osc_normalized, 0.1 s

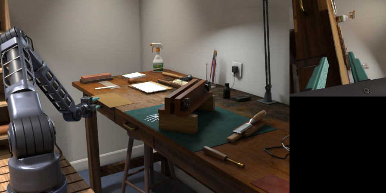R 656 643 3, 84 54 0, 0 0 100, 39. Camera -81 -1277 597, 46 85 -27, 87 -49 -3

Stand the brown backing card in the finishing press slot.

[0.018, 0.010, -0.001, 0.000, 0.000, 0.000, 0.60]
